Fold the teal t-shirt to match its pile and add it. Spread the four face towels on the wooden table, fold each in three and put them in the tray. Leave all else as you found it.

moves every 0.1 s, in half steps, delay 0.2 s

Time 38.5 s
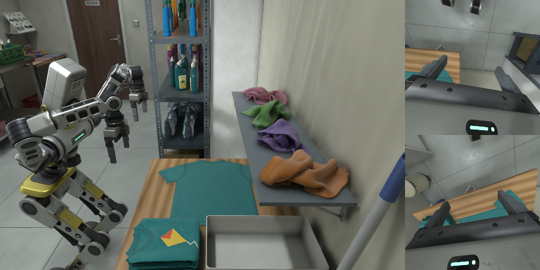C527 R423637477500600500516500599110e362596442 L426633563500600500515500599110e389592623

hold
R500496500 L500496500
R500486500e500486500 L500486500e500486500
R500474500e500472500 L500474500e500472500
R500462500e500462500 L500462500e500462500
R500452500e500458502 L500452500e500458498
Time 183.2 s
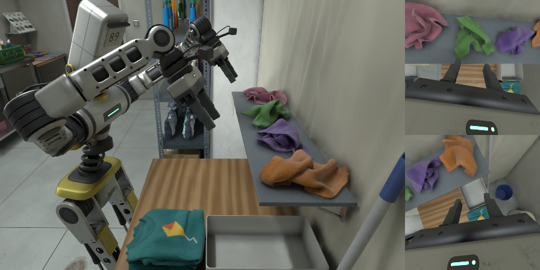C527 R514568398556582489480500402051e426552372 L534568497556582488480500402051e479558562

B500500540
R498500498 L501500496 B500500525
hold
R499500496 L501500496
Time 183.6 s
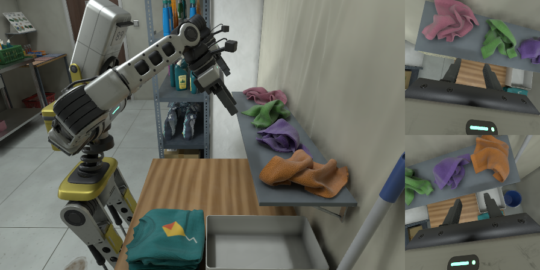C527 R526568418557582497495500400051e444552379 L530568518558582497495500400051e466558575

hold
hold
hold
R487510504500494498500 L503504494
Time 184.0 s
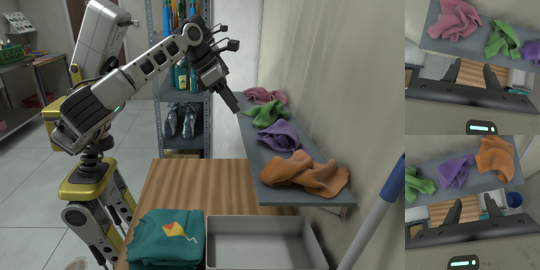C527 R527568421557582499498500400051e445553379 L529568520558582499498500400051e464558575

R473522509500486498500 L508506487500502498497
R458532513500480498500 L511510481
R449538518501476496504 L511512479500504498500
R443544521503472496500 L513516478498504498500
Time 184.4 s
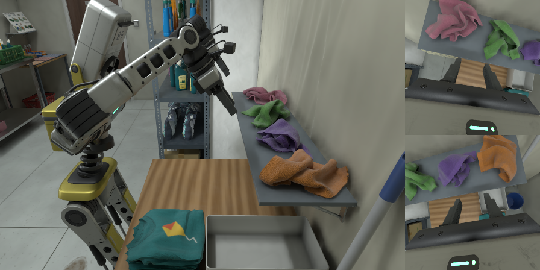C527 R524570422558581501503500400051e443554376 L530569519558582499497500400049e465558574

R441548522503468496500 L515518476498504498500
R443552523503466496500 L518518474501504496500
R449550524501466494505 L515518476501504496500
R457548521501468494500 L515520476500504498500
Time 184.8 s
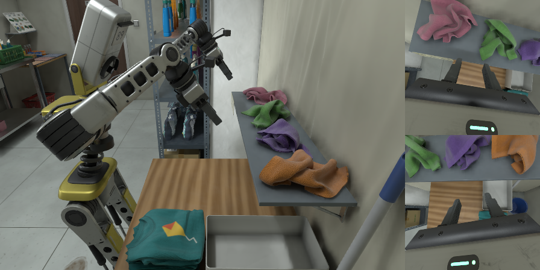C527 R514578425559580512520500402055e436563367 L532571515559581497495499400048e467559572

R465548520503468496500 L515520478500504498497
R473546521509468495500 L515520480499504496497
R477544521513470494500 L515522480499504496500
R479542521513470492500 L515522482500504498500
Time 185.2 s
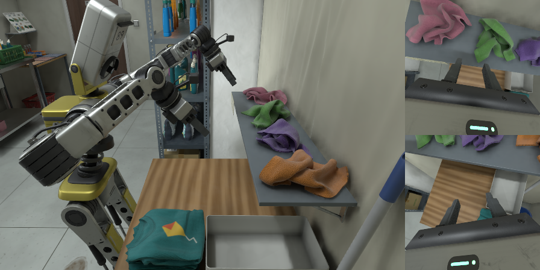C527 R503590431557577530546500411060e430572361 L536576509560579495492500400047e470561569

R481542522515470492500 L512522483500504498500
R481542520515472492500 L512522483499506496500
R481542520515472492500 L514522486
R481540520513470492500 L514522488500504498500
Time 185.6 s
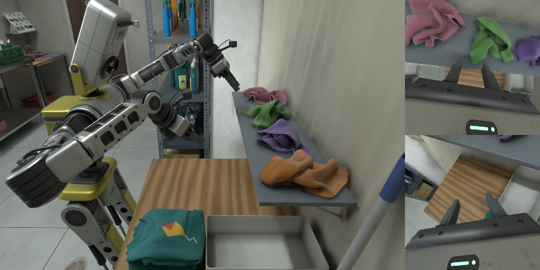C527 R498599435552569550565505424060e423582357 L539581505562578493489500401045e471563568

R483540520513470492500 L514524488500504498500
R483540520515470492500 L512524487501504496500
R483540520515472492500 L511524489501504496497
R485538520513472492500 L511524491498504498500
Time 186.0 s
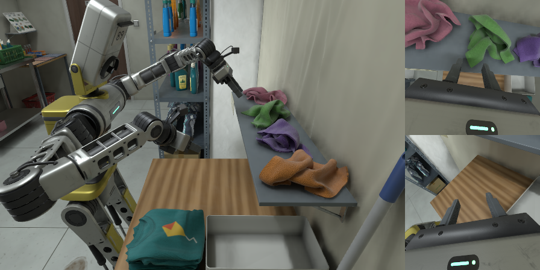C527 R494608440544560567580507441060e418588355 L542586502563577491486500401045e473566567

R487538521513470490500 L513524494498504498500
R487538521513470490500 L513524496501504496500
R489536519513470492500 L513526496500504498500
R489534519513470492500 L511526495
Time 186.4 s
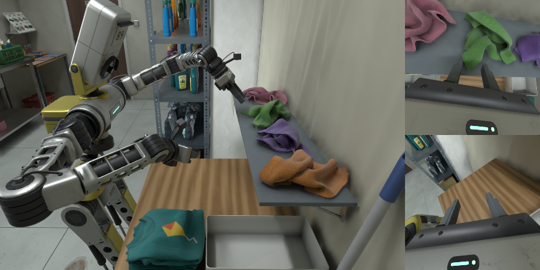C527 R491617444531549581592507461060e417591355 L545591500565575488483500402042e474569567

R491534519513472490500e533504506 L510528497
R494532517513474490500e535506507 L508526497
R494528515513476492500e535508509 L508522499
R496522512509480495500 L506520501
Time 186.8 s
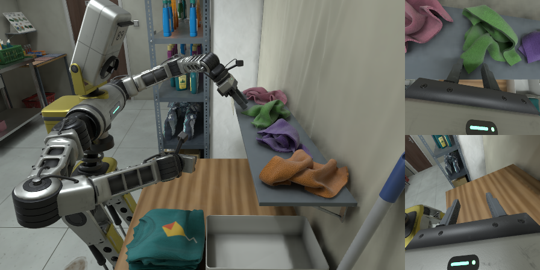C527 R489624448515539591598504482060e423592356 L547597500565575487481500402042e475572567

R497516508506486497500 L504514501
R497508504503492496500 L502508500
hold
R500500500500500500500
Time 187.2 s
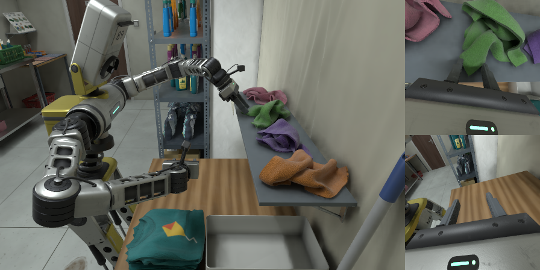C527 R488629451504532595600501496060e430594358 L548601499565575487481500402042e476574567

hold
hold
L498506502
L496512503
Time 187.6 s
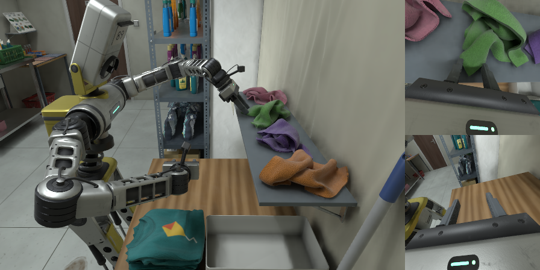C527 R488630451502531595600500498060e430594358 L549601499565575487481500402042e476574567

L497514504
L500510502
L500510500500500500500
hold
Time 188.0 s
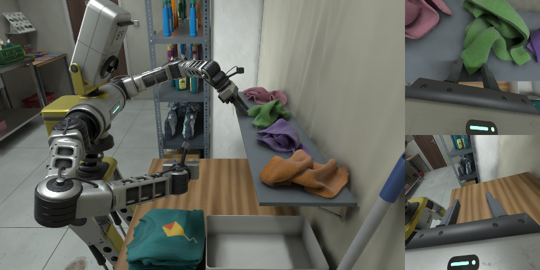C527 R488630451502531595600500498060e430594358 L548603500566574487481500402042e476575568

hold
L500506502500500502493
L500502502500500502490
L500502500
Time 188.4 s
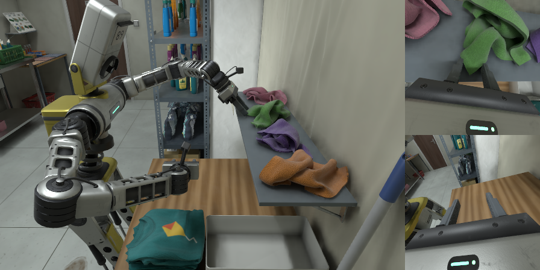C527 R488630451502531595600500498060e430594358 L548603500566574487481500402042e476575568

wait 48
L500502498500500500493
hold
hold
hold
hold
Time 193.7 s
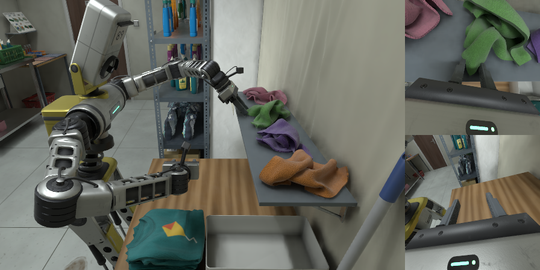C527 R488630451502531595600500498060e430594358 L548603500566574487481500402032e476575568

hold
L500502500500500502496
hold
hold
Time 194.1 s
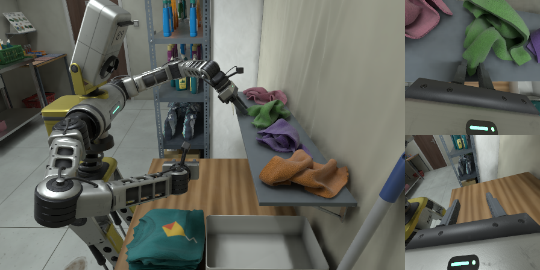C527 R488630451502531595600500498060e430594358 L548603500566574487481500402025e476575568

hold
L500502500500500500495
hold
hold
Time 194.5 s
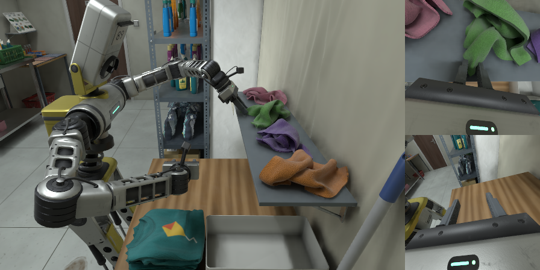C527 R488630451502531595600500498060e430594358 L548603500566574487481500402017e476575568

hold
L500502498500500500492
L500502498500500500492
L502502498500502500495
hold
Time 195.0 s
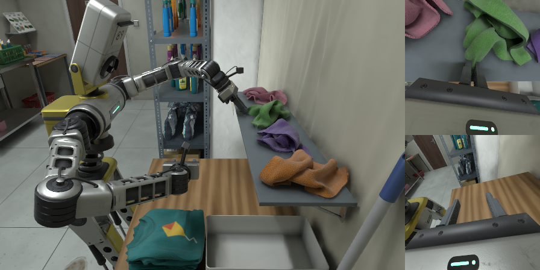C527 R488630451502531595600500498060e430594358 L548603500566574487481500402008e476575568

L502502500
hold
hold
hold
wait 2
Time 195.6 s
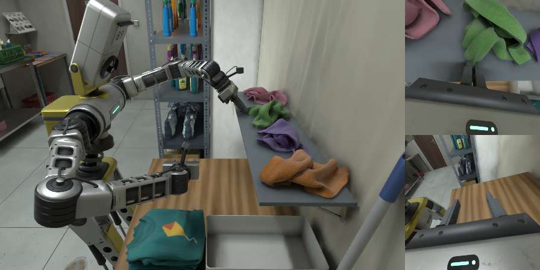C527 R488630451502531595600500498060e430594358 L548603500566574487480500402005e476575568

hold
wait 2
L500488500
L498472502
L496454501
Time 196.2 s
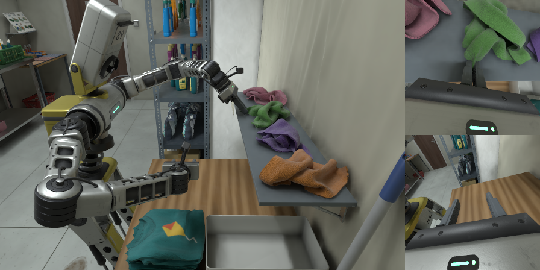C527 R488630451502531595600500498060e430594358 L548603500566574487480500402005e476575568

L492444503
L488436502
L484432502
L481428504500498500500
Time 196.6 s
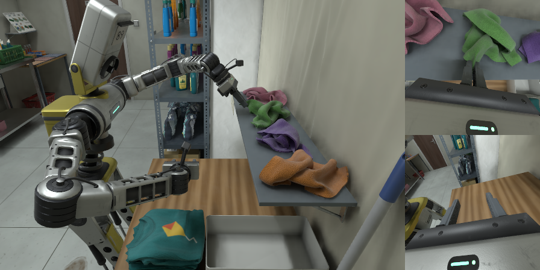C527 R488630451502531595600500498060e430594358 L547596500566574487480500402005e475571567

L479424505500496500500
L477422505500494500500e483454488
L473418505500494500500
L469418506
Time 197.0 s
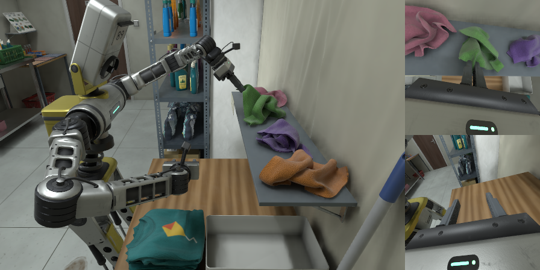C527 R488630451502531595600500498060e430594358 L544581501566574487481500402005e473564566

L467422508500496500500
L465430507500494500500
L461440505500494500500
L459454507
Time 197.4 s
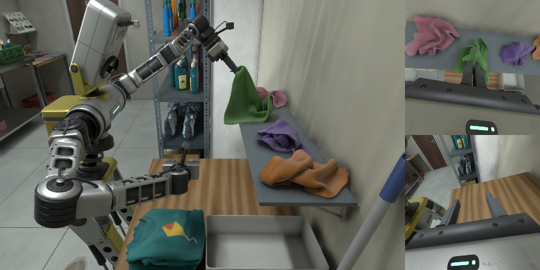C527 R488630451502531595600500498060e430594358 L537561502566574490485500401005e469555563

L456468510502496500500
L448484511501494506500
L438496512500492514500
L425500514502492518500e472476512
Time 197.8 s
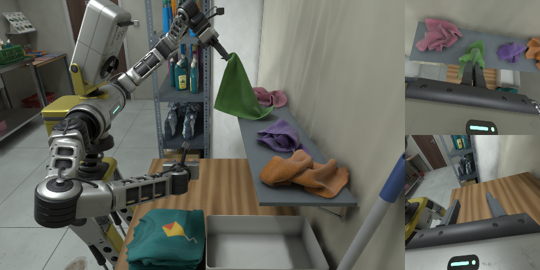C527 R488630451502531595600500498060e430594358 L527551504566574492488500401004e465549563

L417500515501492520500e457464519
L417502517501492520500e451462520
L421504516501494520500e454466516
L436506514501494522500e460474511
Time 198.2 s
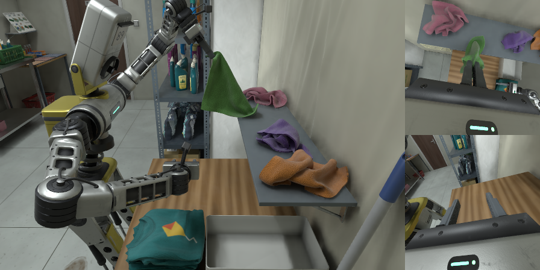C527 R488630451502531595600500498060e430594358 L512550507558582496494500400004e459544566

L448512513501496524500e471480508
L456532512501498524500e476490513
L462554513501498526500e487502521
L468566512501498524500e501516524
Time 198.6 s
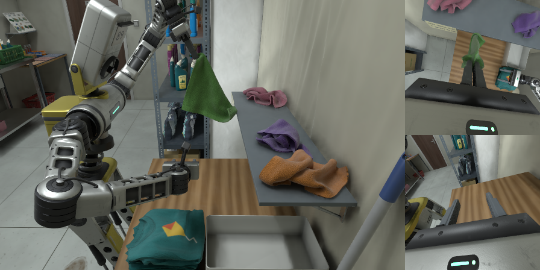C527 R488630451502531595600500498060e430594358 L497552510544590499497500400004e450538569

L476568511501500522500e509522523
L485562510500500518500
L491546507500500514500
L496526503
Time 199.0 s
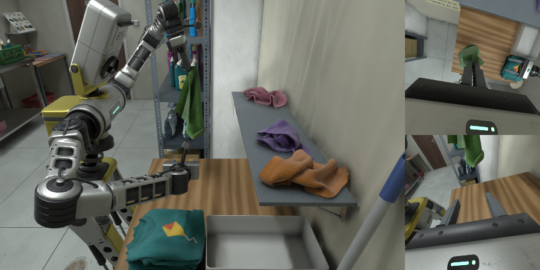C527 R488630451502531595600500498060e430595358 L490565513527596500498500400004e449540574

L498508500500500502500
hold
hold
hold
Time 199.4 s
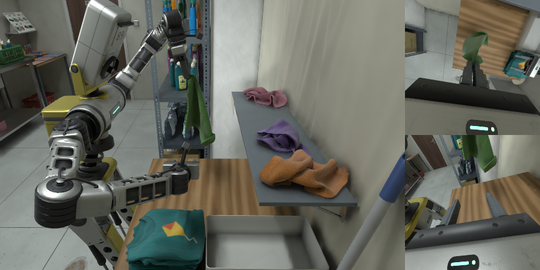C527 R488630451502531595600500498060e430594358 L489572514521598500498500400004e451543576

hold
L500500500500498500500
hold
hold
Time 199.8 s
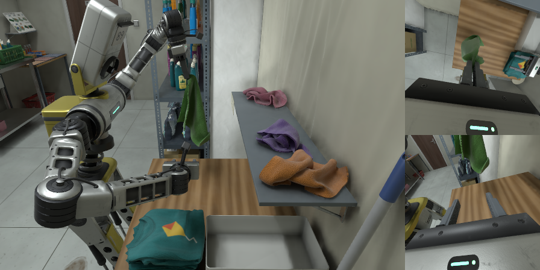C527 R488630451502531595600500498060e430594358 L489571514521598500498500400004e451543576

hold
hold
hold
hold
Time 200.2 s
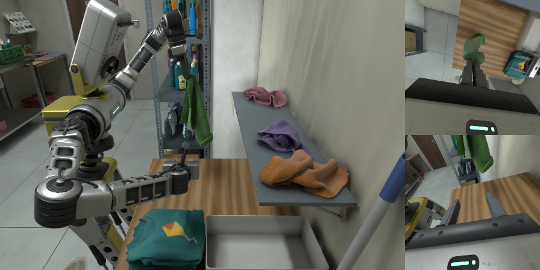C527 R488630451502531595600500498060e430595358 L489572514521598500498500400004e451543576

hold
hold
hold
hold
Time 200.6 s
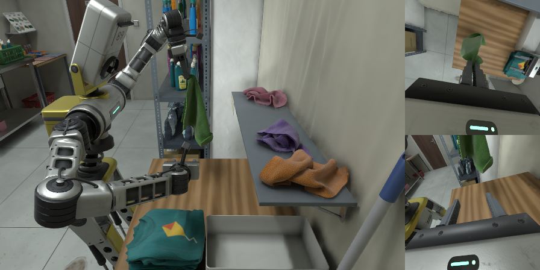C527 R488630451502531595600500498060e430595358 L489571514521598500498500400004e451543576

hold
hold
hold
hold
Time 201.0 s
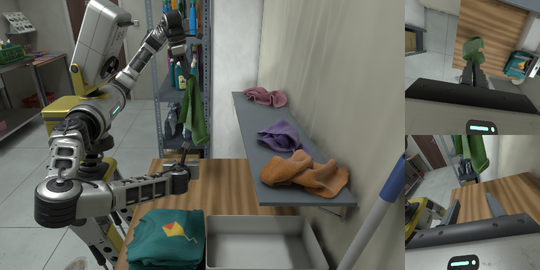C527 R488630451502531595600500498060e430595358 L489571514521598500498500400004e451543576

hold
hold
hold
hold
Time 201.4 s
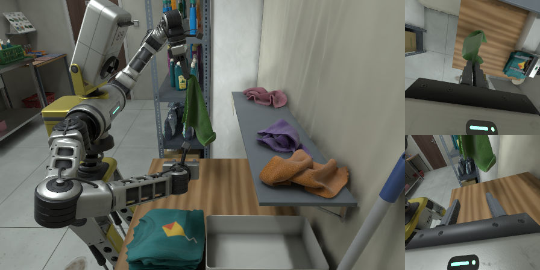C527 R488630451502531595600500498060e430595358 L489571514521598500498500400004e451543576

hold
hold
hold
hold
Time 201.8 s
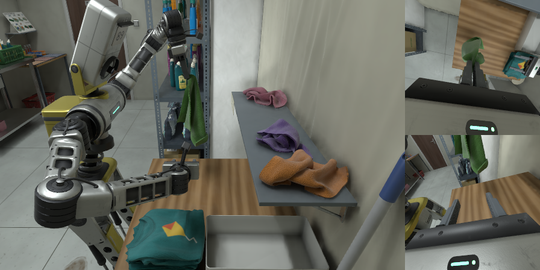C527 R488630451502531595600500498060e430595358 L489572514521598500498500400004e451543576

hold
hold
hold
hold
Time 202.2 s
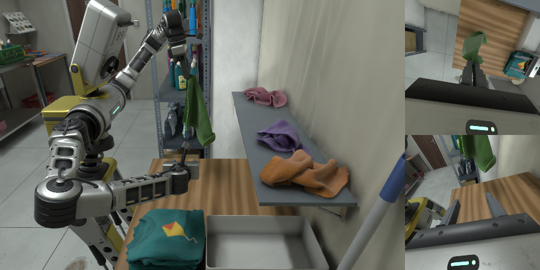C527 R488630451502531595600500498060e430595358 L489572514521598500498500400004e451543576

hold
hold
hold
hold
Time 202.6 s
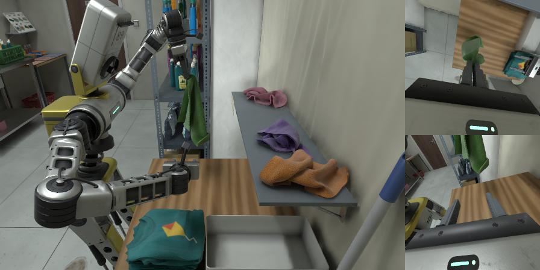C527 R488630451502531595600500498060e430595358 L489571514521598500498500400004e451543576

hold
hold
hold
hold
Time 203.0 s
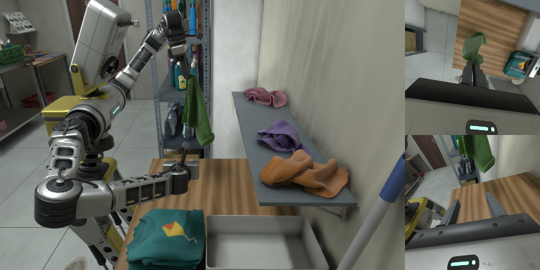C527 R488630451502531595600500498060e430595358 L489571514521598500498500400004e451543576

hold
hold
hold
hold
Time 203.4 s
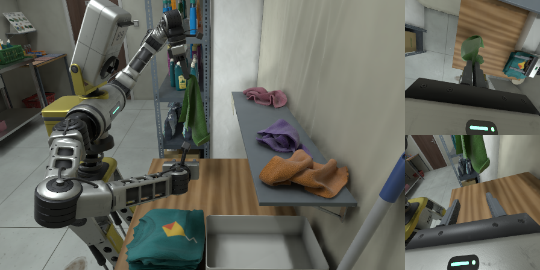C527 R488630451502531595600500498060e430595358 L489571514521598500498500400004e451543576

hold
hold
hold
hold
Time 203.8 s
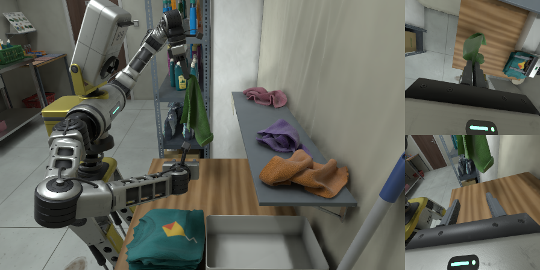C527 R488630451502531595600500498060e430595358 L489572514521598500498500400004e451543576

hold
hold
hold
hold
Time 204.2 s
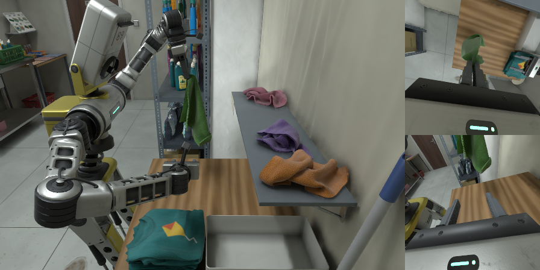C527 R488630451502531595600500498060e430595358 L489572514521598500498500400004e451543576

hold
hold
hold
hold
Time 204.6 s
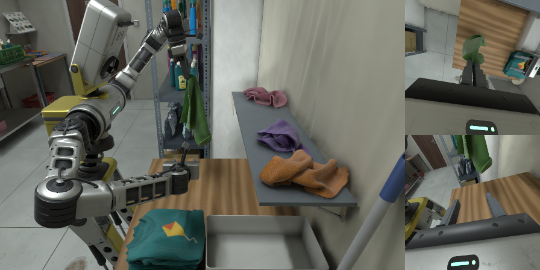C527 R488630451502531595600500498060e430595358 L489572514521598500498500400004e451543576

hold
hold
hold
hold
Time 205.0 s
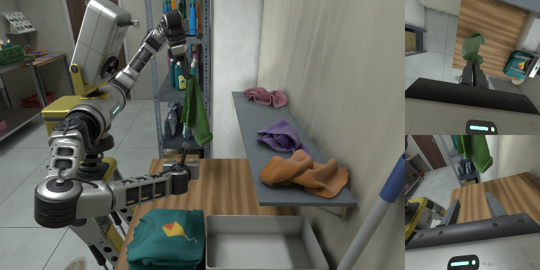C527 R488630451502531595600500498060e430595358 L489572514521598500498500400004e451543576

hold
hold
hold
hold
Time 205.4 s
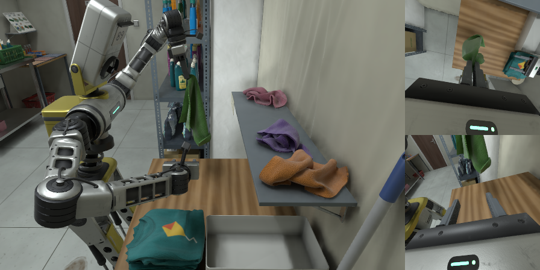C527 R488630451502531595600500498060e430595358 L489572514521598500498500400004e451543576

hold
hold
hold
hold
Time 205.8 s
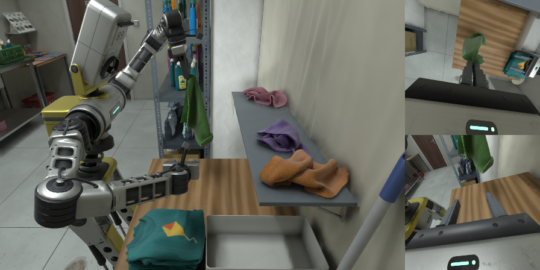C527 R488630451502531595600500498060e430595358 L489571514521598500498500400004e451543576

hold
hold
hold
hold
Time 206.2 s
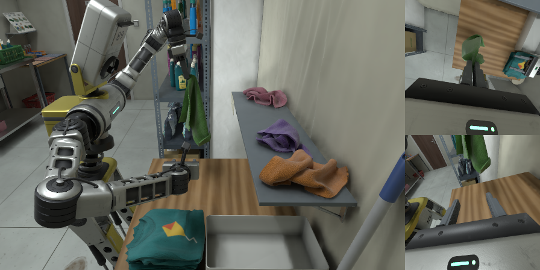C527 R488630451502531595600500498060e430595358 L489572514521598500498500400004e451543576

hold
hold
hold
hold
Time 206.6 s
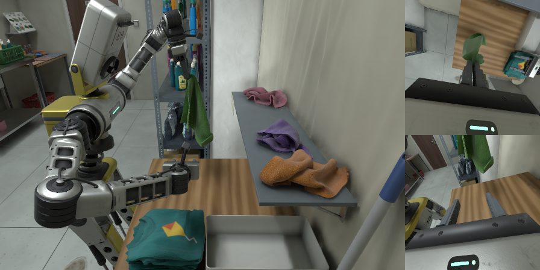C527 R488630451502531595600500498060e430595358 L489572514521598500498500400004e451543576

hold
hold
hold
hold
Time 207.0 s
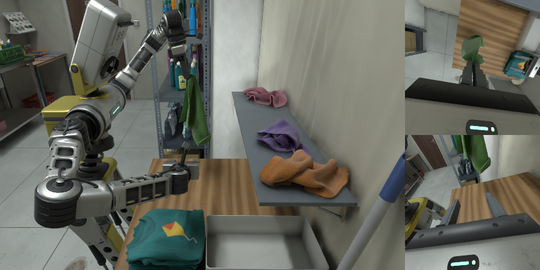C527 R488630451502531595600500498060e430595358 L489572514521598500498500400004e451543576

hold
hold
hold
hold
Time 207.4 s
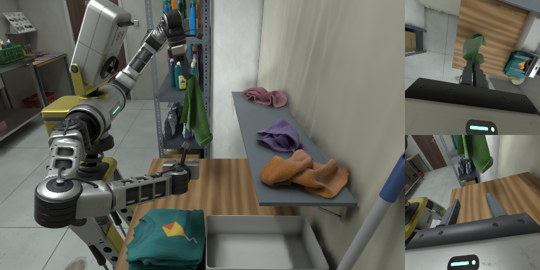C527 R488630451502531595600500498060e430595358 L489572514521598500498500400004e451543576

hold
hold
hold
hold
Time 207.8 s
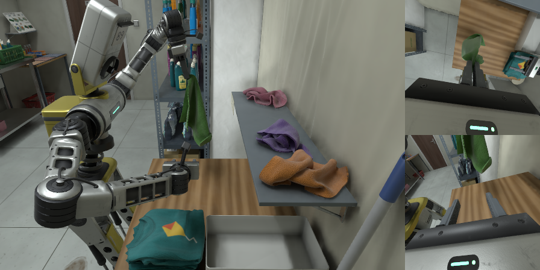C527 R488630451502531595600500498060e430595358 L489571514521598500498500400004e451543576

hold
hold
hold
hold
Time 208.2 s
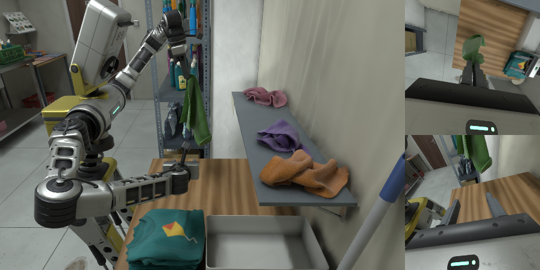C527 R488630451502531595600500498060e430595358 L489571514521598500498500400004e451543576

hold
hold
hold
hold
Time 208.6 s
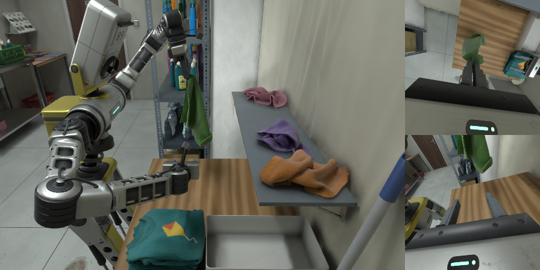C527 R488630451502531595600500498060e430595358 L489571514521598500498500400004e451543576

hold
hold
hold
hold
